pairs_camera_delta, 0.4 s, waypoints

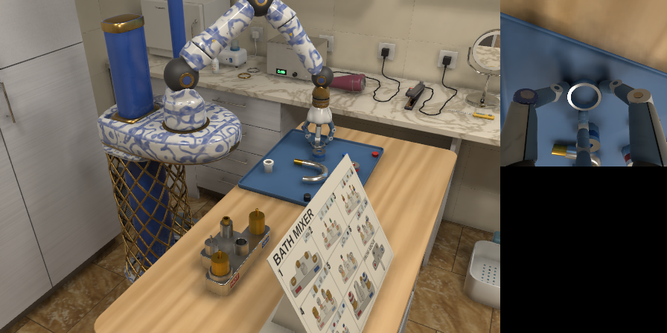R 246 -87 1668, 1 85 52, 77 33 -55, 52, tips 0 -33 146, 30 17 146, -30 17 146. Base. Camera 810, -2 -86 -52

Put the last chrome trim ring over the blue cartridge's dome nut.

position x=+0 y=-15 z=-15 rotation rx=-0.1 ry=-0.2 rz=+0.2 grip=-17 thumb thumb_x=+0 thumb_y=+13 thumb_z=-4 index index_x=-18 index_y=-10 index_z=-6 middle middle_x=+17 middle_y=-9 middle_z=-6 | base forward=+0 left=+0 turn_left=+0.0
